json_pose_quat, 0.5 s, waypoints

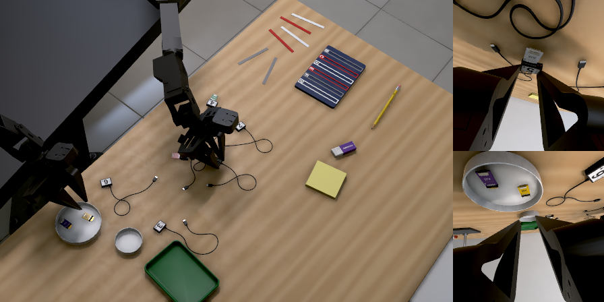R 356 -272 62, 75 1 -66, -9 99 -9, 22. L 544 -2 30, 59 -1 -80, -8 99 -7, 24. Camera 875 -710 1279, -22 50 -84, 86 51 7
{"right": {"position": [0.356, -0.272, 0.062], "rotation": [0.411, -0.061, 0.909, -0.021], "gripper": 0.022}, "left": {"position": [0.544, -0.002, 0.030], "rotation": [0.312, -0.048, 0.948, -0.023], "gripper": 0.024}}

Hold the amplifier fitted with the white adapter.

{"right": {"position": [0.388, -0.205, 0.083], "rotation": [0.419, -0.157, 0.894, -0.027], "gripper": 0.031}, "left": {"position": [0.544, 0.009, 0.031], "rotation": [0.196, -0.154, 0.964, -0.096], "gripper": 0.014}}
